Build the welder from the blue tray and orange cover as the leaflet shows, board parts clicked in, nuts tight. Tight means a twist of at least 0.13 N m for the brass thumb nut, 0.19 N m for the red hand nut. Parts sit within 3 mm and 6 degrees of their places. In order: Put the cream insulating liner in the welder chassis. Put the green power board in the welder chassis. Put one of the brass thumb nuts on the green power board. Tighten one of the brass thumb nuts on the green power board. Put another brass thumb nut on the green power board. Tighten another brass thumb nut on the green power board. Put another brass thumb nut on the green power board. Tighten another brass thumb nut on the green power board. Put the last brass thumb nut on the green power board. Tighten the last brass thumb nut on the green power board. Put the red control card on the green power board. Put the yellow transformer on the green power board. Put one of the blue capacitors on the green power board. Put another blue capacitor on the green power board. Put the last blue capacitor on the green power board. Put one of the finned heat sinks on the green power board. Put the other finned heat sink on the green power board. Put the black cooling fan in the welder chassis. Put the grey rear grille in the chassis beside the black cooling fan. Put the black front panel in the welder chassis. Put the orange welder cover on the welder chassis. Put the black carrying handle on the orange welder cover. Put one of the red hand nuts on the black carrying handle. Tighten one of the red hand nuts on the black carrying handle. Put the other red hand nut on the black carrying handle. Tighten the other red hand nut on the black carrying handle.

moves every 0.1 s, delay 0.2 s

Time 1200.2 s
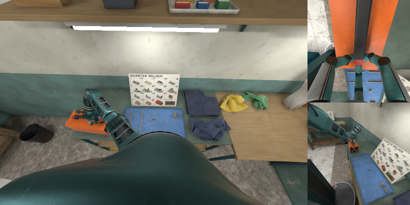C558 R401677321500600500556500583019t500482652i515509652m484509652e458621289

Rt500525485i468481475m532482475
Rm531482476
Rt500523486
Rt500518490i475486483m525486483
Rt500506497i491495495m509495495
Rt500499500i501500500m499500500
Rt500499500
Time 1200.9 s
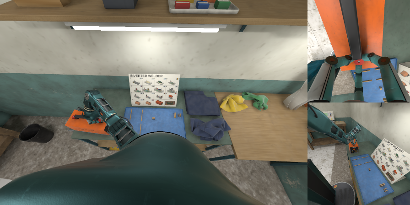C558 R401677321500600500570500571021t500482651i516509652m483510652e460624287

Rt500499500i501501500m499501500
Rt500498500i501501500m498501500
Rt500495500i505503500m496502500
Rt500494500m496502500
Rt500493501
Rt500494501
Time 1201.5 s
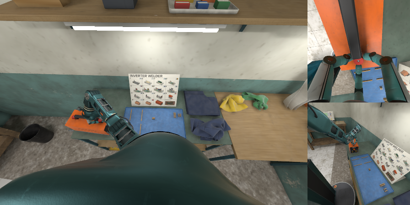C558 R401676321500600500571500571027t500479651i519511652m481511652e460624287

Rt500496501
Rt500501500
Rm499501501
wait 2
R500500500500483500500
R500500500500468500500
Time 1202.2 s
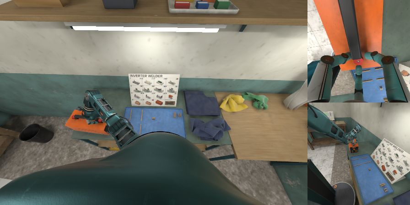C558 R401676321500600500571500570036t500473652i522513653m477513653e460624287

R500499500499476501500
hold
hold
hold
hold
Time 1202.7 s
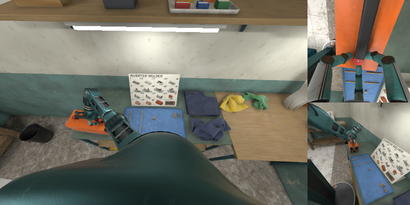C558 R401676321499600499546501589036t500473652i522513653m477513653e456619291

hold
hold
hold
R500497500t500498500i503502500m498501500
R500494500501500500500
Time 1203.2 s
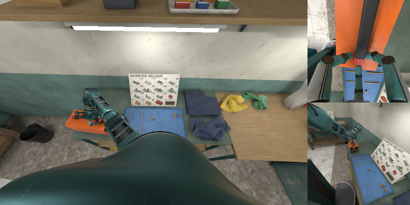C558 R401676321500600499546501589036t500473652i522513653m477513653e456619291

R500492499505500505500t500498500
R501489499509500511500
R502480498510500513500
R501470498509500512500t500497500i502501500m497501500
R495463500505500512500t500492500i507504500m493504500
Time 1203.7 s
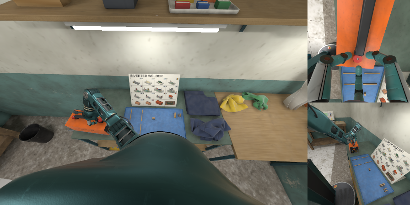C558 R401673321491599506546498589041t500471652i525515653m475514653e460625287

R486459502499500512500t500487500i511507500m488507500
R476461505494501511500t500484500i514508500m485508500
R469466506491502512500i511506500
R470471506491502512500
R476476504493502512500
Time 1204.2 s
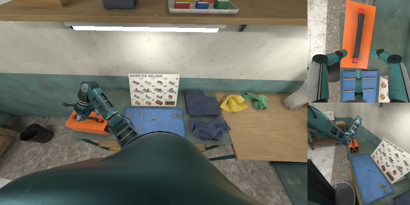C558 R392651322467594509547508588071t500456652i537522653m462522653e462626287

R484487502496502510500
R491497502499502508500
R496501501
hold
hold
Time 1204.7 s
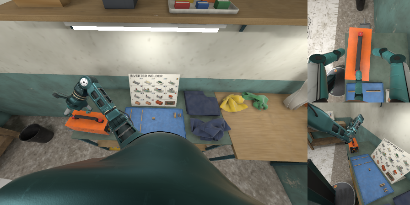C558 R382643324451587502547524585079t500452652i542524653m458524653e459621292

hold
hold
hold
hold
hold
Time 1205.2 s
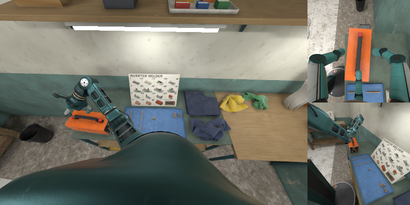C558 R382643324451587503547524585079t500452652i542524653m458524653e460621292

hold
hold
hold
hold
hold
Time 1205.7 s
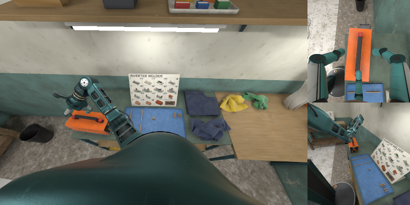C558 R382643324451587503547524585079t500452652i542524653m458524653e460621292

done
